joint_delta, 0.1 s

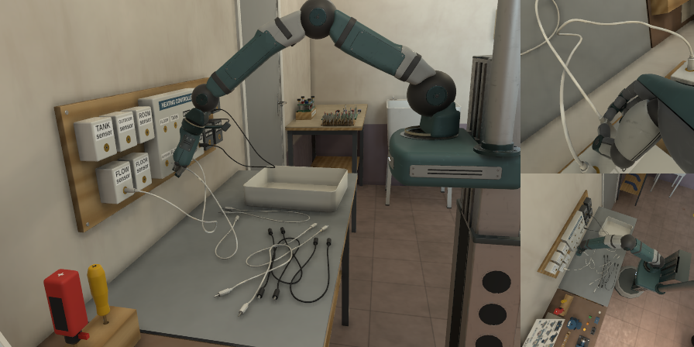R joints -8 49 78 24 -96, 748 63 243, 53 -53 -66, 10 82 -57, 2, tips 18 34 106, 19 56 108, 6 45 63. Torso joints 757. Base. Camera 173 1135 566, 28 -92 -28, -96 -28 -5

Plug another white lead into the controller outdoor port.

R500514465540506498t500503499i501495497m500500501 B500500500
